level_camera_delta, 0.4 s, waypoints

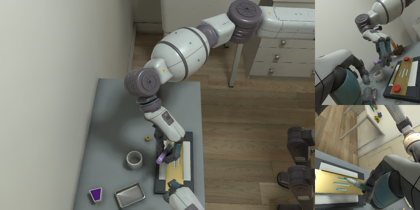R 20 950 494, -19 93 -33, 83 -2 -55, 0, tips 21 52 152, 30 67 154, 6 66 153. L 47 926 330, -29 88 38, 54 47 -70, 0, tips 28 -42 133, 31 -70 135, 9 -56 78. Base. Camera 1054, 0 81 59, 100 0 0

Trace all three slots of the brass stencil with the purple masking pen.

R518499557522541477500t501507497i499495498m500499500 L500500500500500500499t503480489i499517490m500500500 B500500500
